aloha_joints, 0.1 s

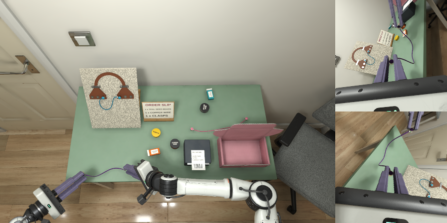R joints 80 8 -93 90 -124 44 -31, 502 192 141, 36 63 -69, 68 33 66, 14. L joints -15 53 21 94 -59 61 -122, 481 381 157, 64 -70 -32, -65 -27 -71, 14. Torso joints 397. Base. Camera 333 39 1165, 38 -3 -92, -7 -100 0
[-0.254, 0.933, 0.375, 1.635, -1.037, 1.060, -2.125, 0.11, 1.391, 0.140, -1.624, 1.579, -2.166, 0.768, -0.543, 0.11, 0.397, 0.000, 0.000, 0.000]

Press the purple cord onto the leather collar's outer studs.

[-0.244, 0.935, 0.363, 1.628, -1.038, 1.059, -2.124, 0.00, 1.390, 0.138, -1.625, 1.569, -2.156, 0.763, -0.553, 0.00, 0.397, 0.021, 0.000, -0.003]
